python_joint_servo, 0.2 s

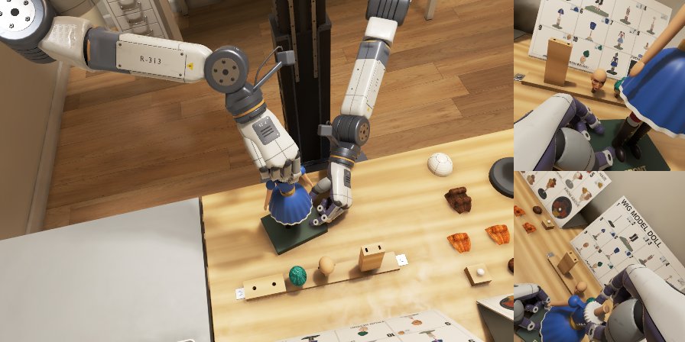R joints 68 57 -100 127 28 -55 66, 444 -151 244, 0 1 -100, 92 40 1, 15, tips 13 26 124, 15 68 125, 7 45 62, -10 43 56, -22 42 51. L joints -5 -5 -31 68 -29 -2 89, 437 -109 28, 22 -80 -56, -97 -25 -2, 11, tips 18 -29 124, 16 -66 125, 6 -44 73, -10 -41 65, -21 -39 58. Torso joints 866. Base. Camera 854 -178 861, -57 -3 -82, 16 97 -15
right.servo_j([1.187, 0.998, -1.746, 2.214, 0.485, -0.954, 1.155])
right.gripper.move(0.015)
right.move_thumb(0.013, 0.026, 0.124)
right.move_index(0.015, 0.068, 0.125)
right.move_middle(0.007, 0.045, 0.062)
right.move_ring(-0.010, 0.043, 0.056)
right.move_little(-0.022, 0.042, 0.051)
left.servo_j([-0.094, -0.082, -0.539, 1.193, -0.512, -0.038, 1.558])
left.gripper.move(0.011)
left.move_thumb(0.018, -0.029, 0.124)
left.move_index(0.016, -0.066, 0.125)
left.move_middle(0.006, -0.044, 0.073)
left.move_ring(-0.010, -0.041, 0.065)
left.move_little(-0.021, -0.039, 0.058)
torso.move(0.866)
base.move(0.000, 0.000, 0.000)

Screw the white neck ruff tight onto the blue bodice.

right.servo_j([1.196, 1.007, -1.752, 2.203, 0.509, -0.914, 1.101])
right.gripper.move(0.000)
right.move_thumb(0.023, 0.051, 0.116)
right.move_index(0.019, 0.045, 0.117)
right.move_ring(-0.010, 0.044, 0.055)
right.move_little(-0.021, 0.042, 0.050)
left.servo_j([-0.088, -0.086, -0.542, 1.168, -0.512, -0.045, 1.557])
left.gripper.move(0.015)
left.move_thumb(0.016, -0.026, 0.124)
left.move_index(0.015, -0.068, 0.125)
